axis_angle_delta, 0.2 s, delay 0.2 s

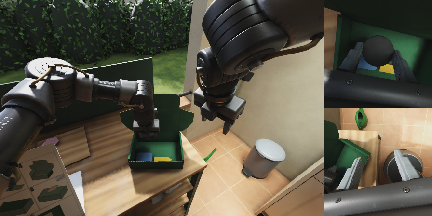R 441 -141 1211, 22 -22 -95, -70 -71 0, 60. L 582 91 973, 26 2 -96, 4 -100 -1, 54. Base. Head 3 39. Camera 136 2 1510, 78 4 -63, 5 -100 0

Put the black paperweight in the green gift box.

right position: 0.0 0.2 0.0; rotation: -0.97 -0.08 0.21 0.1
left position: 0.0 0.2 -2.1; rotation: -1.00 0.10 0.01 0.4; gripper: 4.4
base: 0.0 0.0 0.0
head: -0.1 0.0
